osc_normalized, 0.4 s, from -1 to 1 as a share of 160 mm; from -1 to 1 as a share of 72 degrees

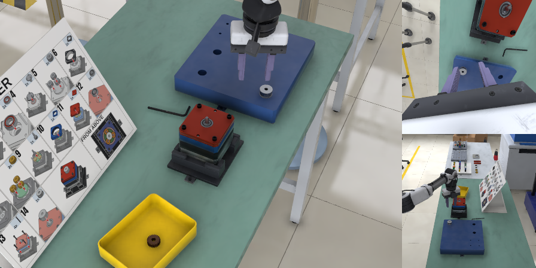R 681 115 156, 1 1 -100, 82 58 1, 44. Camera 203 979 1024, 39 -55 -73, -81 -59 1

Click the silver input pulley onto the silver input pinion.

[0.009, -0.325, -0.209, -0.002, -0.002, 0.298, 0.20]
